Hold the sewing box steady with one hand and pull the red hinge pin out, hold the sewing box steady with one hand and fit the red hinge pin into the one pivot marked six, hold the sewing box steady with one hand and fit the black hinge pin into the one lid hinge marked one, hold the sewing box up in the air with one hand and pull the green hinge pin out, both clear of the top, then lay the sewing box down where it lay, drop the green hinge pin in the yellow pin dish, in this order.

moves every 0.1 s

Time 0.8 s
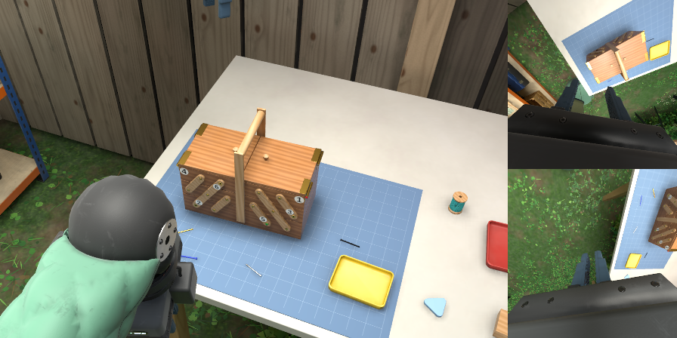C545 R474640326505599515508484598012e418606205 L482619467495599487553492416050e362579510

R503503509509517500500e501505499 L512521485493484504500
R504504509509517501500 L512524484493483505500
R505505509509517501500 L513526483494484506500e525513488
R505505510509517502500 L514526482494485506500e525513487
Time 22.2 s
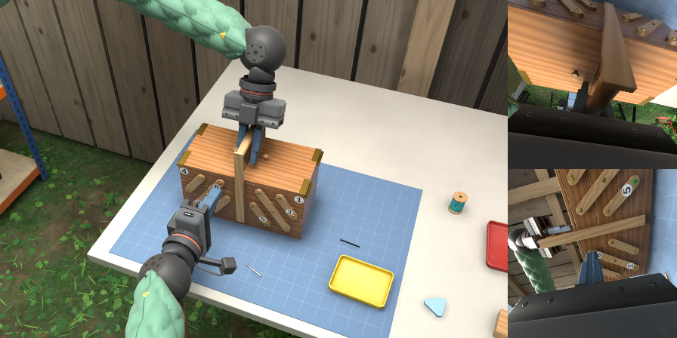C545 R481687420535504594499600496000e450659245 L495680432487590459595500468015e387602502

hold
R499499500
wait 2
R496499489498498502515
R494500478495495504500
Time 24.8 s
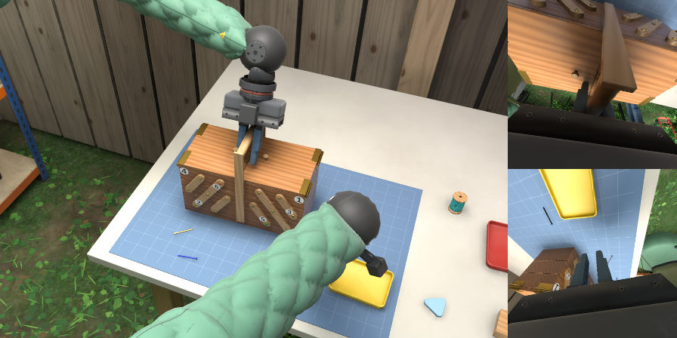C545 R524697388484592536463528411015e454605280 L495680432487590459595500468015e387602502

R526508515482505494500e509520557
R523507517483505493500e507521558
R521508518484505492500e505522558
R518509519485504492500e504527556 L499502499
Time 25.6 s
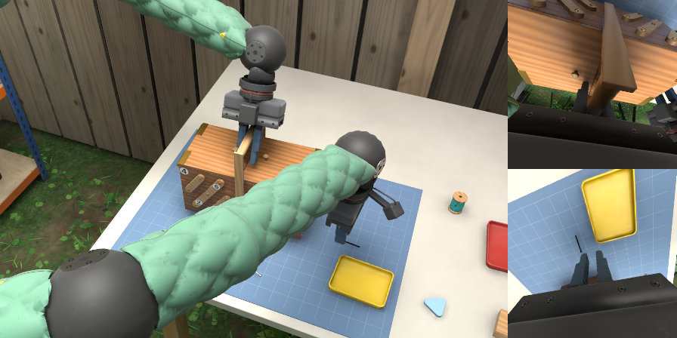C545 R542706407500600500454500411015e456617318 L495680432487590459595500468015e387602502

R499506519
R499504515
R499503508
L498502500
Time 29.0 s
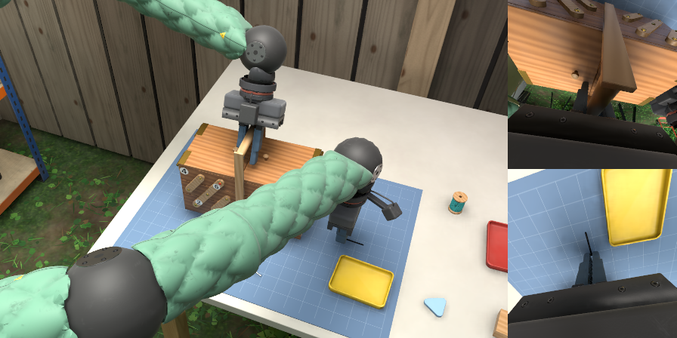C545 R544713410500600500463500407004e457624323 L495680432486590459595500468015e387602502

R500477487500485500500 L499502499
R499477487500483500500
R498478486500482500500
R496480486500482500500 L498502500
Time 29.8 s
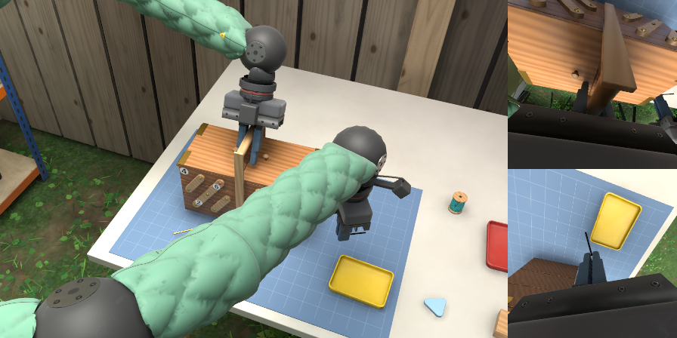C545 R541697400501600501514501401004e457614306 L495680432486590459595500468015e387602502

R490485488500482500500e500499492
R488487489500482500500e499498492
R488487490501481500500
R488488492501481500500
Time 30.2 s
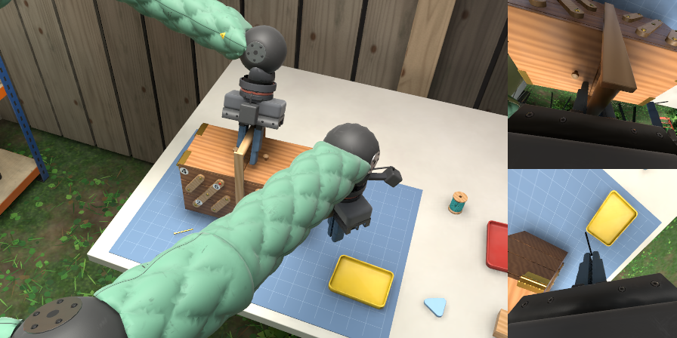C545 R536691395501600502545502411004e456609298 L495680432486590459595500468016e387602502

R487490492500482499500
R486490493500482499500
R486490494500482500500
R487492495500482500500
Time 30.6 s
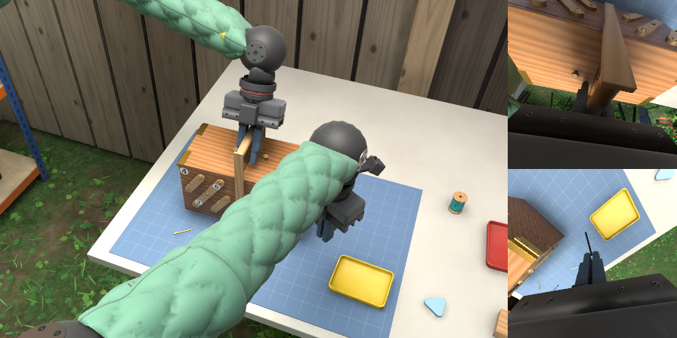C545 R530688393501600502568501427004e455606291 L495680432486590459595500468016e387602502

R487493497500482500500
R488493498500482500500
R488494500500481499500
R488495502500481499500e502506503
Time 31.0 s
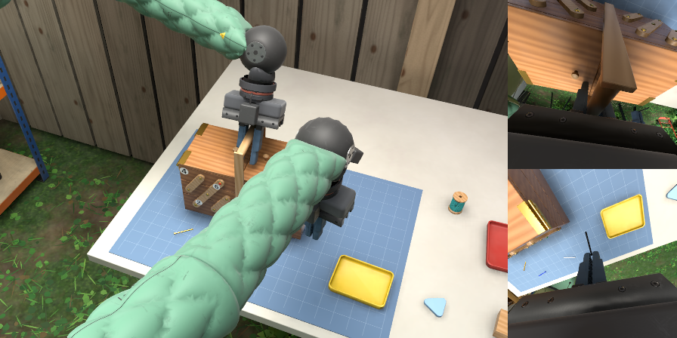C545 R525685392502600503586500449004e455606286 L495680432486590459595500468016e387602502

R489495504500483500500e501504506
R489496507501485500500e502506508
R489497510500489500500e503508512
R491497513500494500500
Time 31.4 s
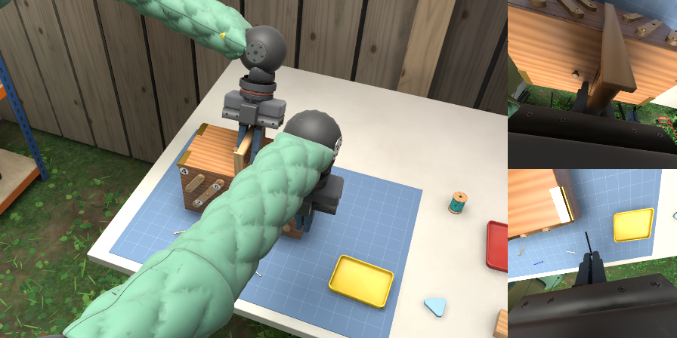C545 R520684396501600503595500467004e455605287 L495680432486590459595500468015e387602502

R493497514
R495498509
hold
L499502499
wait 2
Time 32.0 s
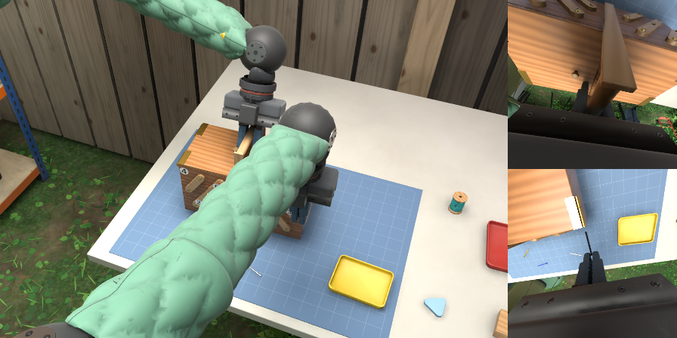C545 R519684399501600503595500468004e455605289 L495680432486590459595500468015e387602502

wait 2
L498502500
hold
R499499500
R500499502502500499500
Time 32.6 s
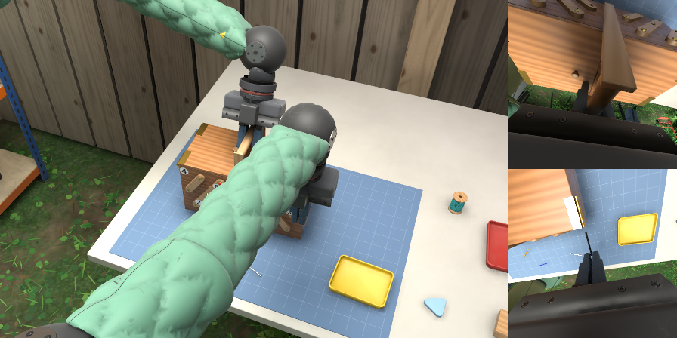C545 R519684399501600504595500468004e455605289 L495680432486590459595500468016e387602502

R500499503504499498500
R500499502504499498500 L499502499
R500499502503500499500
R500499503
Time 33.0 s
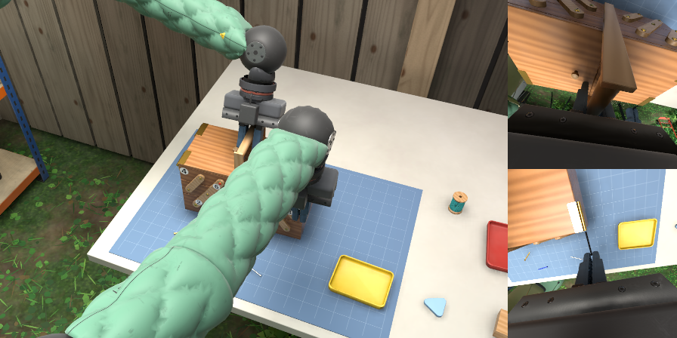C545 R520684401503600509595500468004e455606287 L495680432486590459595500468015e387602502

R500499503
R500498504 L498502500
R501498503
hold
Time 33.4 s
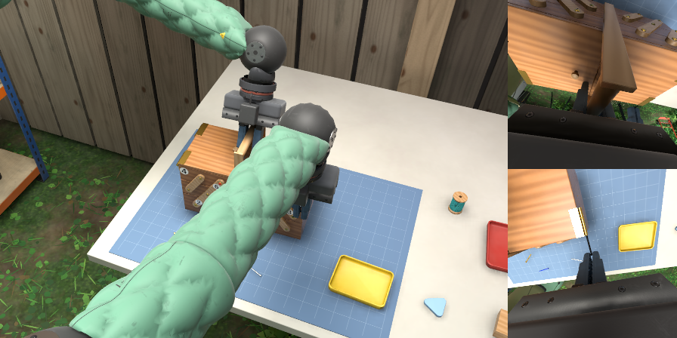C545 R520684402503600509595500468004e455606289 L495680432486590459595500468015e387602502

hold
R500499502 L499502499
R501499504
R501499506
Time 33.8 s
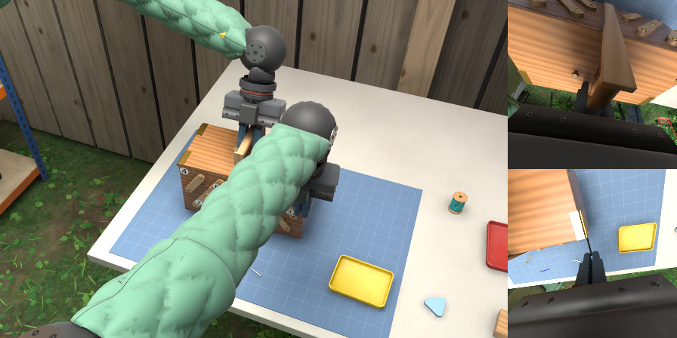C545 R521684404503600508595500468004e455606290 L495680432487590459595500468015e387602502

R501499506 L498502499
R502500508
R502500509
R502500510
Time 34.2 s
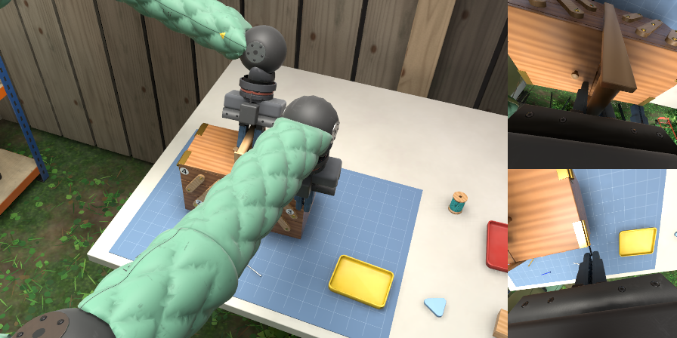C545 R522684407503600508595500468004e456607294 L495680432487590459595500468016e387602502

R502499509500500500510
R501500506500500500508
R500500503
hold
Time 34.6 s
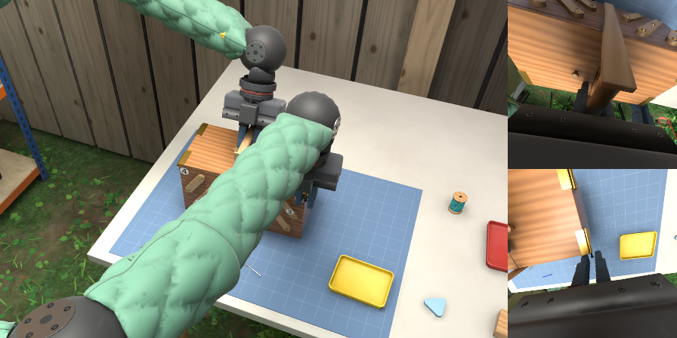C545 R523685410503600508595500468012e456608297 L495680432487590459595500468015e387602502

R499498498
R497498493
R496499490
R496499491
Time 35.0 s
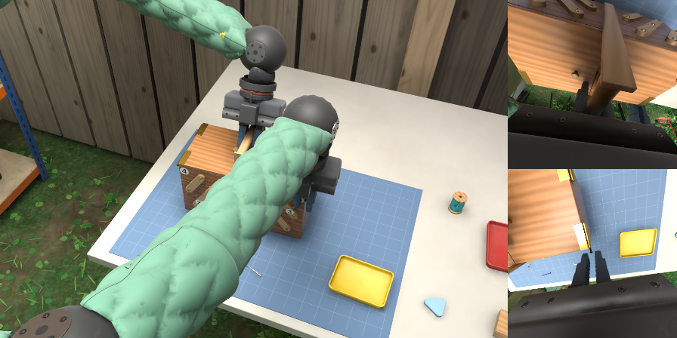C545 R522685407503600508595500468012e456607295 L495680432487590459595500468015e387602502

R498499494
hold
hold
R499498499500500500488
R499498499
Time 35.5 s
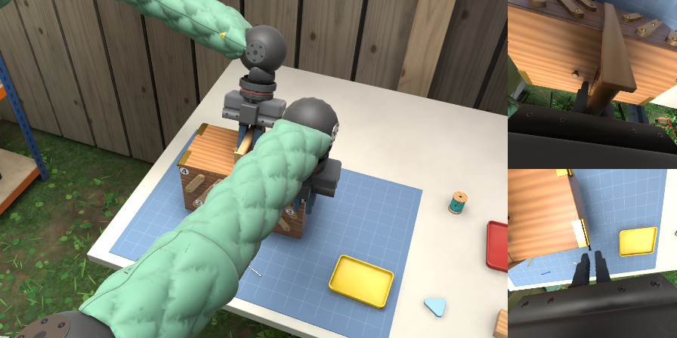C545 R522685406503600508595500468012e456607293 L495680432487590459595500468015e387602502

hold
hold
R499499500
R500499502
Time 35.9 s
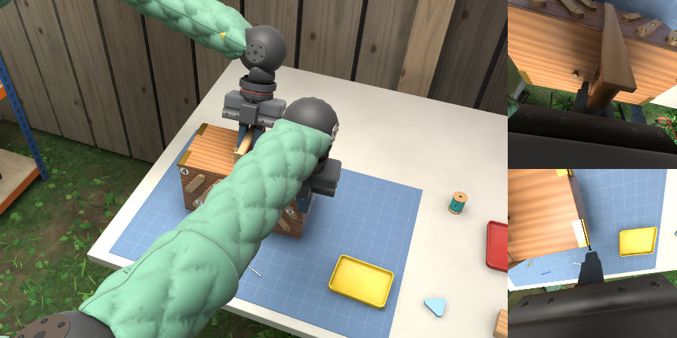C545 R522685406503600508595500468000e456607293 L495680432487590459595500468015e387602502

R501498505
R501498505
R501498505
R501498504
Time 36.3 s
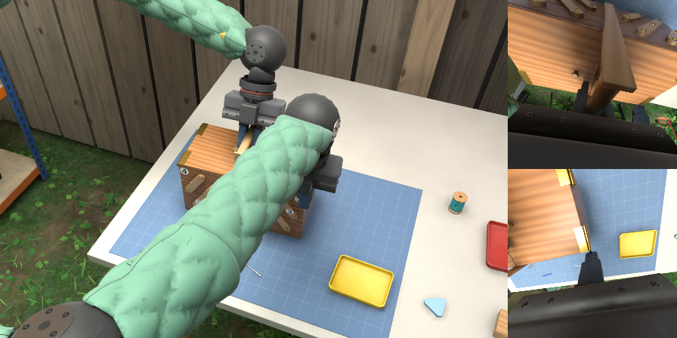C545 R522684409503600508595500468000e456608296 L495680432487590459595500468015e387602502

R500499504
R500499504
hold
R498498496
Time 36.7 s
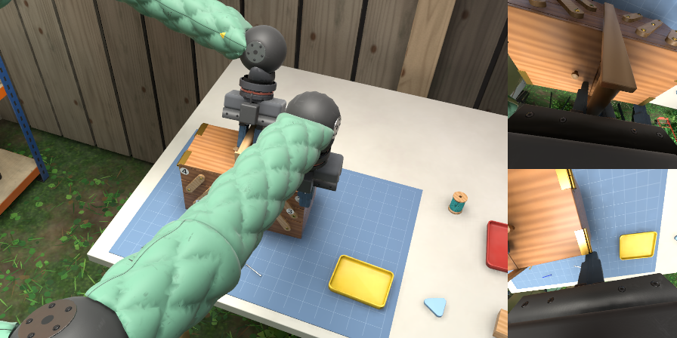C545 R523685410503600508595500468000e456608298 L495680432487590459595500469015e387602502

R496498490
R495498487
R495498488
hold
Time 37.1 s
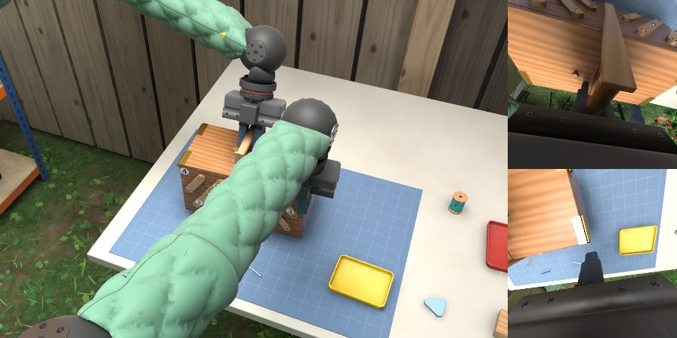C545 R521684405503600508595500468000e456607292 L495680432487590459595500469015e387602502

hold
R499499499
L498502499
hold
hold
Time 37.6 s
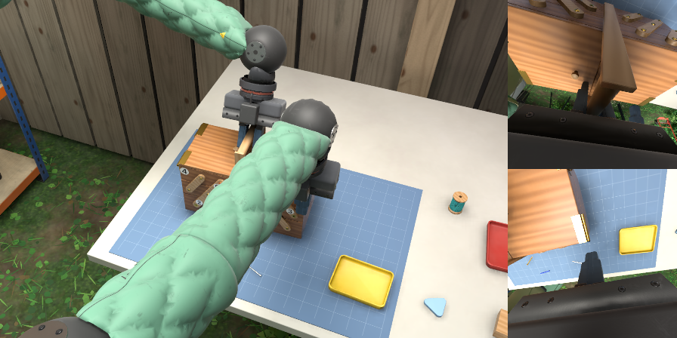C545 R521684405503600508595500468000e456607292 L495680432487590459595500469015e387602502

R496499491503503499512e501504493
R493499483506506499500e499502478
R492498480509510499500
R492498484511512499500 L498501498
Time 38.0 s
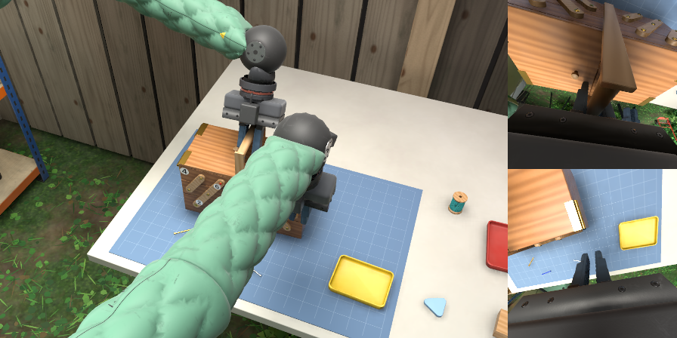C545 R519685400505599516592501460012e454606282 L495680432487590459595500469015e387602502

R492498486513513499500 L498495499
R491499487513514500500 L498489499
R490499488513514501500 L499482500e506499493
R490497488513513501500 L499477500e506496492
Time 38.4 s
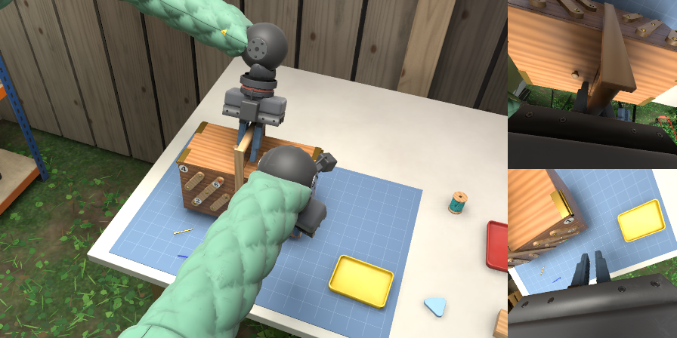C545 R516685394511594533581510443012e452607265 L495677433485589457595500468015e386602502

R490497489514513502500 L499474500499500500500e506500494
R490498490514514503500 L499476499497500501500e507505495
R490500493513513503500 L499478499495500501500e508508496
R490500494513512504500 L499479499494500501500e507510498
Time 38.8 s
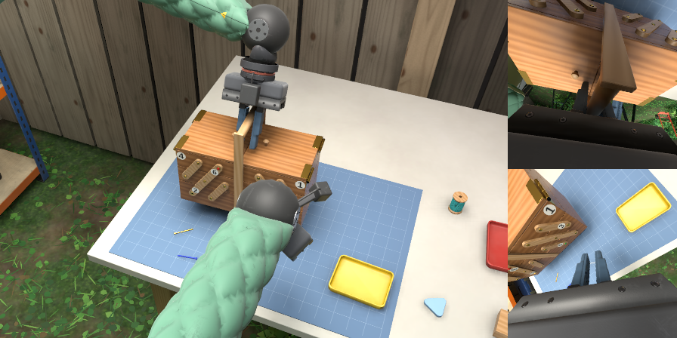C545 R511684390516586549568526431012e448609251 L495668432484587454595500468015e385600502

R491499495513512504500 L499479500494500501500e507508497
R490498496514512505500 L499479500494500502500e508509496
R489498497514511506500 L498480499494500502500e508509496
R491498498514511506500 L499483499495500501500e507508496
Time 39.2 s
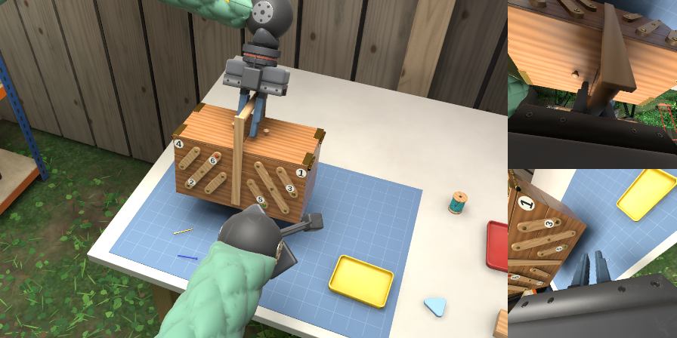C545 R508684388520576562552546428012e445613241 L495661431481582445595500468015e385601504

R491499500515511506500 L499486500496500501500e508508495
R491498501515511506500 L499488500497500501500
R491498502514510507500 L499492500
R491498503514509508500
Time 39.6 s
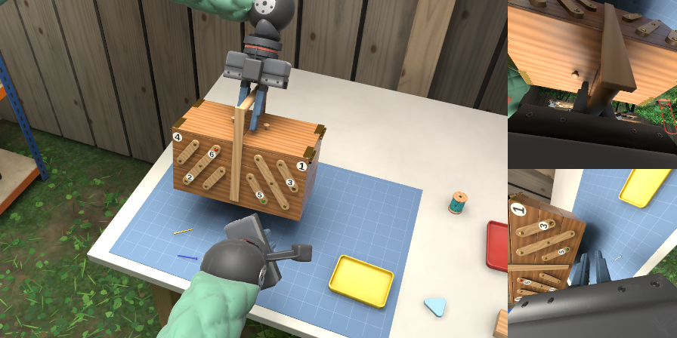C545 R505684389524563574534566433012e443616235 L495657431480579442595500468015e385602504

R491498504515508508500
R493497505515508507500 L499496501
R492498506515507508500e504525498
R491498508516506509500e505537496
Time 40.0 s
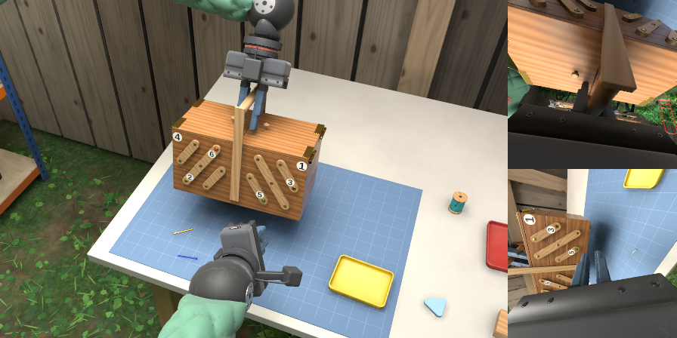C545 R502684391527548584518583447012e442620231 L495657431480579442595500468015e385602504

R494499508515506508500
R495498508513506507500
R495499508513505507500
R496498509514504508500 L498496500499500500500
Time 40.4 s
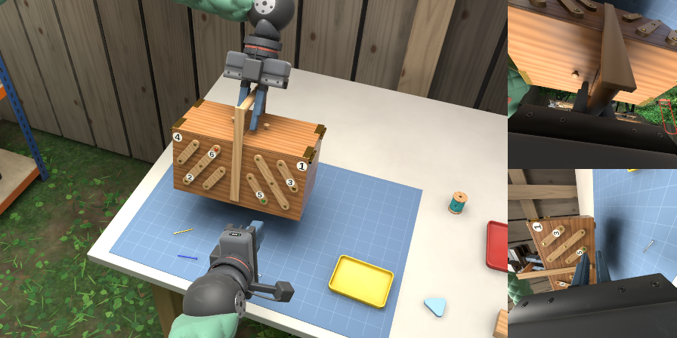C545 R501683394529533590503593464012e442643227 L495657431480579442595500468015e385602504

R497497512513503507500e503547508 L498496501
R498498517510502505500
R499499520507501503500
R501499520
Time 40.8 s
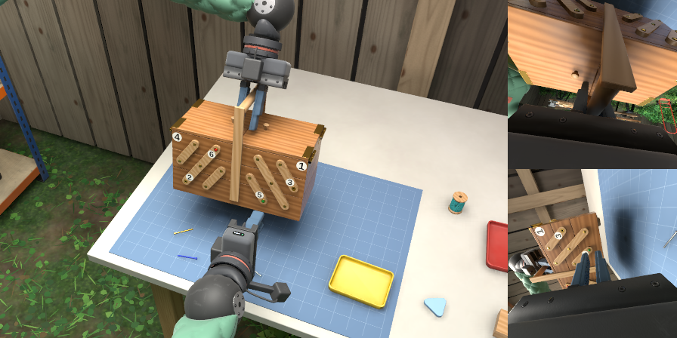C545 R501683400530522593494598479012e443662230 L495657431480579442595500468015e385602504

R502499516
R500499509
hold
hold
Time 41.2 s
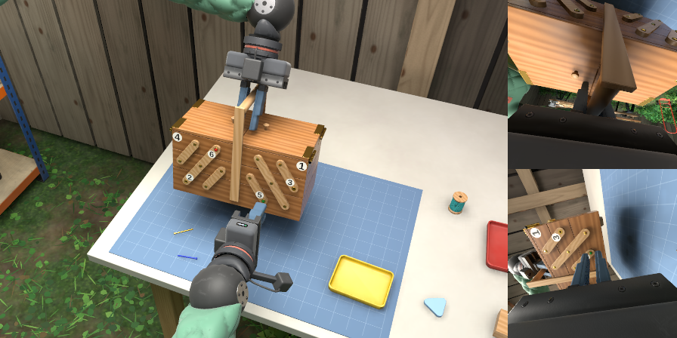C545 R502683404530521593494598480012e444664234 L495657431480579442595500468015e385602504

R498498500 L499496500
hold
hold
hold
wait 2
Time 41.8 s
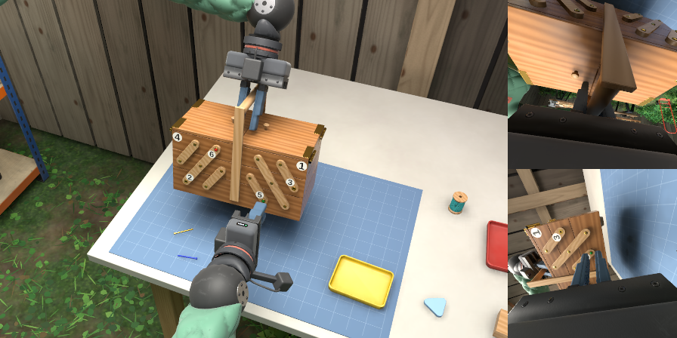C545 R502683404530521593494598480012e444664234 L495657431480579442595500468015e385602504

R499499506500501500500
R500499511
R500500511500501501500 L499496501
R501499510
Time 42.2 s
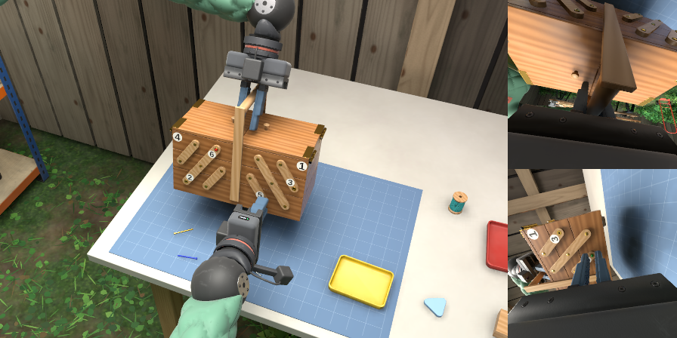C545 R503683408531521593493598480012e445668237 L495657431480579442595500468015e385602504

R500500508
R499499505
R499499503
hold
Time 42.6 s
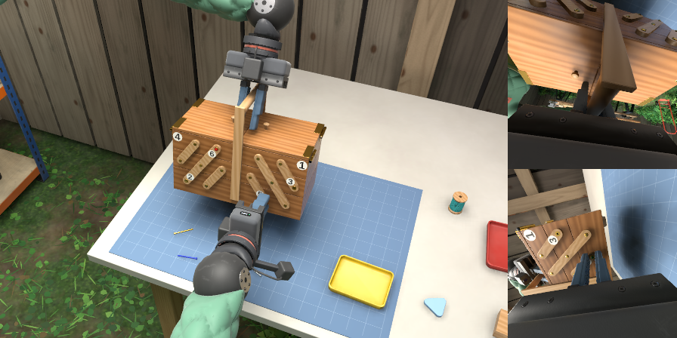C545 R504683410531521593493598480012e446669239 L495657431481579442595500468015e384602504

R498499501
R498499501500500500488
hold
hold
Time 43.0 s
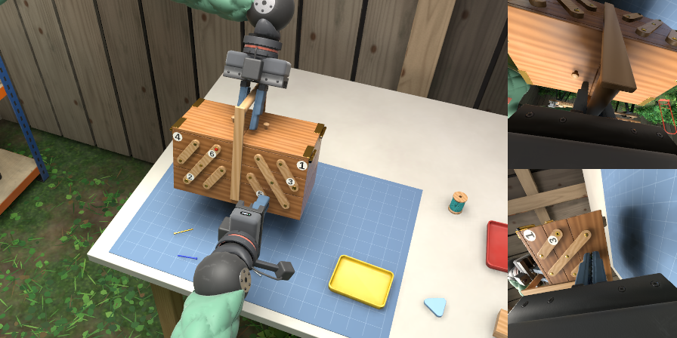C545 R504683410531521593493598480004e446669239 L495657431481579442595500468015e384602504

hold
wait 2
R497498499499500500500e504491505
R497497497e503489502
R496497496e502490500
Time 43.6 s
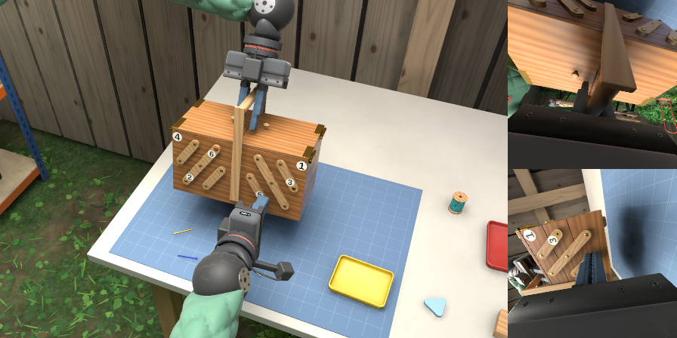C545 R503683409531522592493598479004e446668239 L495657431480578441595500468015e385602504

R496497495
R496497495499500500500
R496497495
R496498495
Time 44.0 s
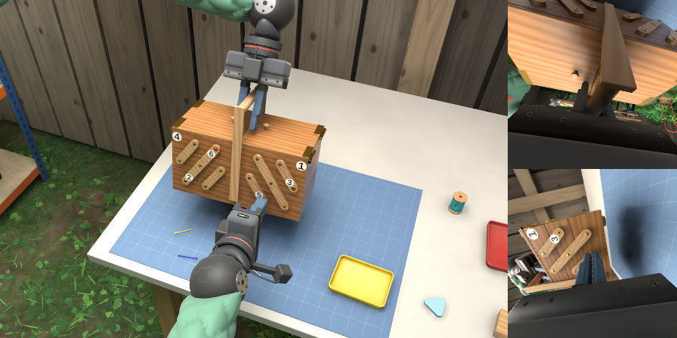C545 R502682407531523592493597478004e446666237 L495657431480578441595500468015e385602504

R496498495500500500510
R497498497500500500508
hold
hold
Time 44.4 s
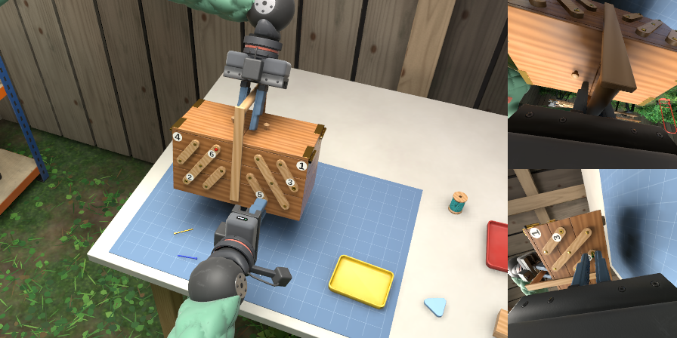C545 R502682406531523592493597478012e445666235 L495657431480579442595500468015e385602504

R498499501
R499500504
R500500506501500500500
R500500507
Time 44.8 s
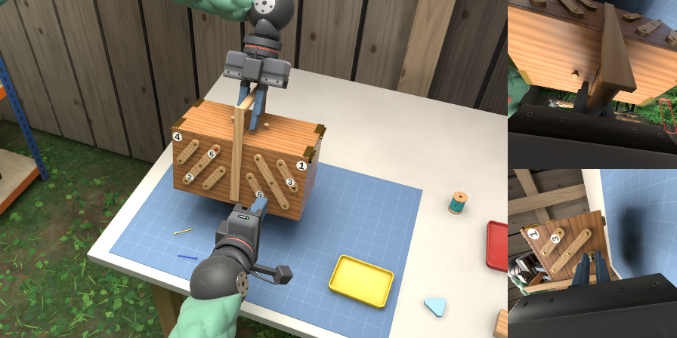C545 R503683408531522592493597479012e445667237 L495657431480579442595500468015e385602504

R500501507501500499500
R499500505
hold
hold
R498498500500500500488
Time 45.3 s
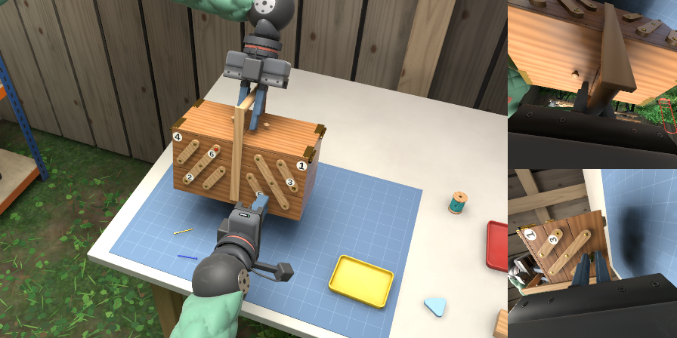C545 R503683409531521592493598480012e446669238 L495657431480579442595500468015e385602504

hold
hold
hold
R497499499
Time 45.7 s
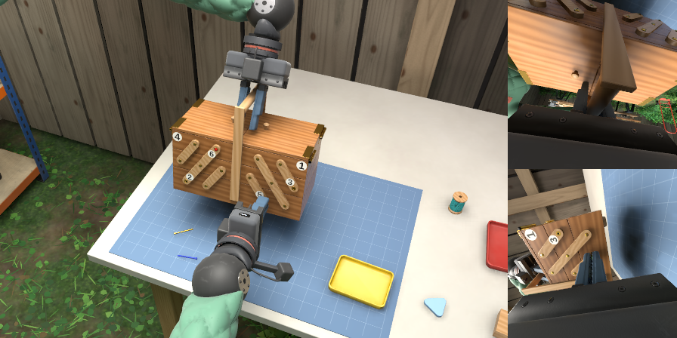C545 R503683409531521592493598480004e446669238 L495657431480579442595500468015e385602504

R496497496
R495496492
R495496490e500487495
R494496489e499487493
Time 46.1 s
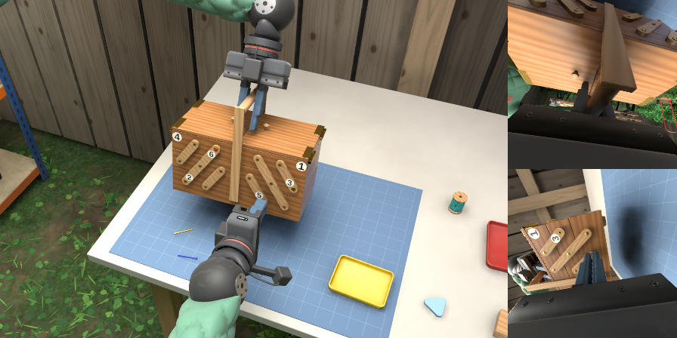C545 R502683407532521592493598480004e445668236 L495657431480578441595500468015e385602504

R494496488
R493496488
R493496488
R494496488
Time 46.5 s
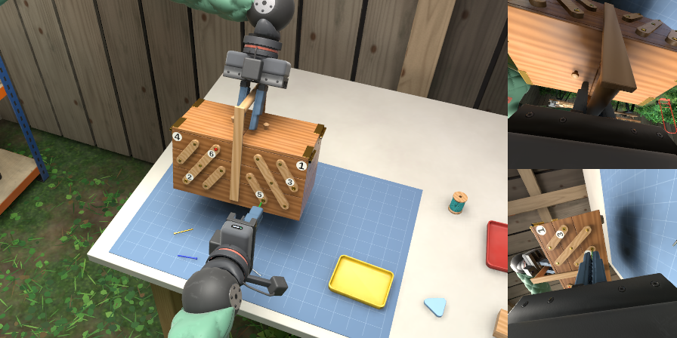C545 R500681401532521592493598480004e442666230 L495657431480579442595500468015e385602504

R496497492
hold
hold
hold
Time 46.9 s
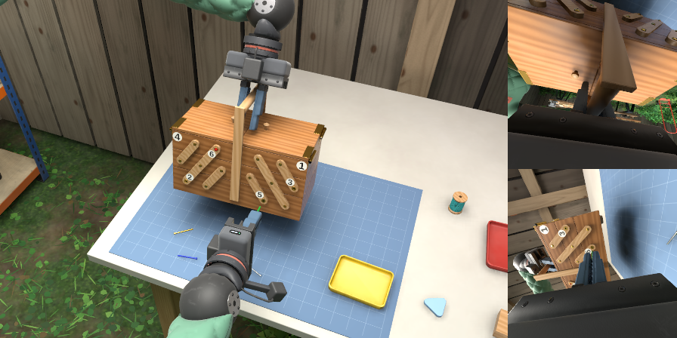C545 R500681399531521592493598480004e441665228 L495657431480579442595500468015e385602504

R497498501
R498498500 L498497500
R505501495497500501500 L498503501502499499500
R512503490493500502500 L499509502505499498500
R516504487491500503500e509439507 L499511502506500498500
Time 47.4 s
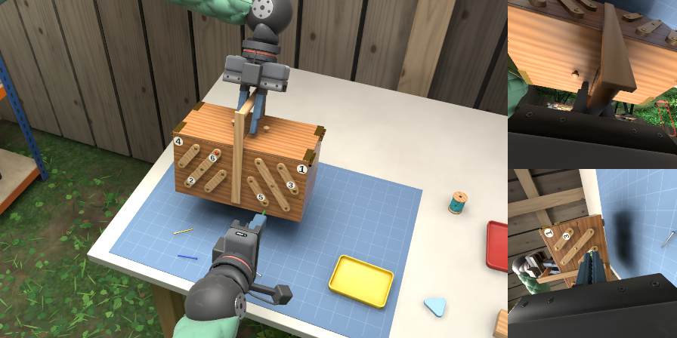C545 R502682397531524592492597477004e442656228 L495659431482581444595500469015e384602504

R521505485491500503500e507456509 L499510502505501499500e510502490
R525506485490500503500e506485510 L499511502505500499500
R530509484489500503500e506507511 L500514502507500498500
R537512482488500504500 L499518502508500497500
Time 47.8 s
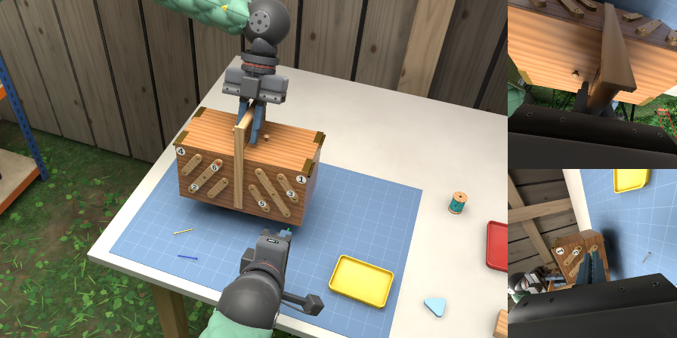C545 R513685390530539587488592463004e443645229 L495666432484586451595500469015e385599502

R542514482487500505500 L499517501507500498500
R543515484487500504500 L499515502504500499500
R544516487487500504500 L498513502
R543517491486500504500 L498511502
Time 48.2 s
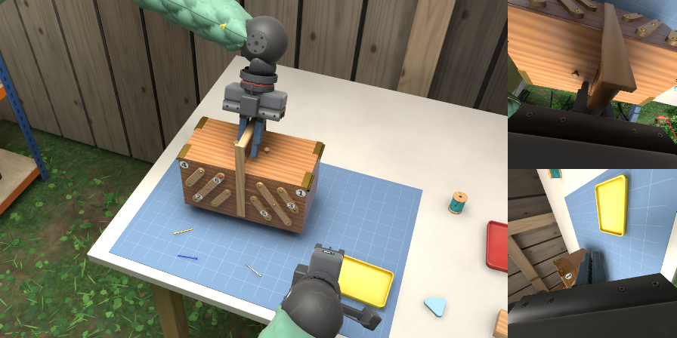C545 R535693382525558577482581445004e447648236 L496676432486590459595500468015e386601502

R537517497486501504500 L498506501
R528514503488501503500 L499501501501500500500
R518510508493501501500 L498499501
R509506511 L498499500
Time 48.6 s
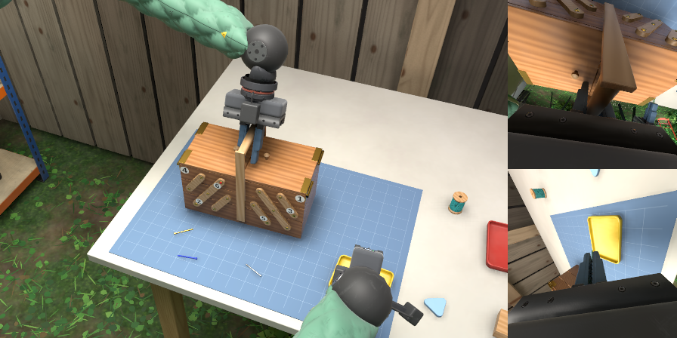C545 R549700382522571567478570432004e453646250 L496680432486590459595501468015e387602502

R503503508
R500500503500500500500 L499498500
hold
R499498500
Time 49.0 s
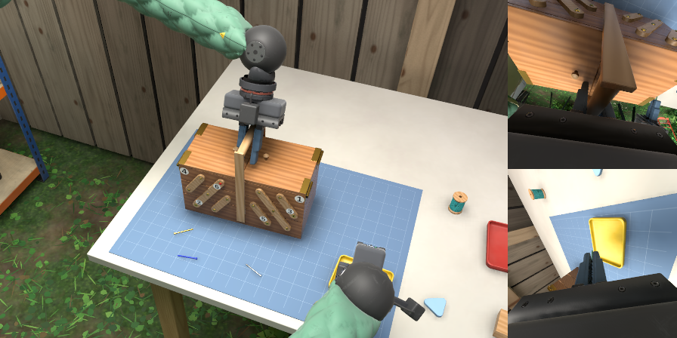C545 R550701385522571566478570432004e454647252 L495680432487590459595500469015e387602502

hold
hold
R499504500 L499500500501500500535
R499510500
R499513500
